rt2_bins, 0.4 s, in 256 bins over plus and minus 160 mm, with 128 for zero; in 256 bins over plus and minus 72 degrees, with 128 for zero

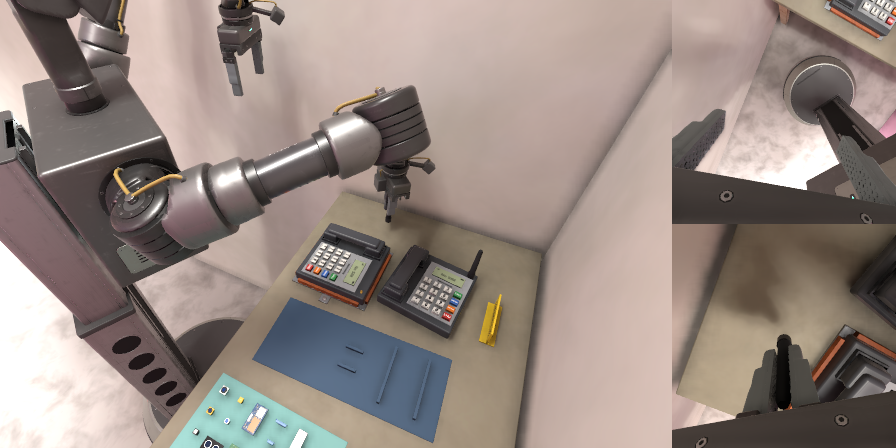R 589 -221 91, 0 0 -100, -34 -94 0, 11. L 376 70 394, 0 0 -100, -76 -65 0, 110. Base. Camera 74 -733 754, 39 58 -71, 82 -57 -1

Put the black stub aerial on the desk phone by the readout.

0 85 98 161 128 127 203 233 128 128 128 128 128 128 0 128 128 128
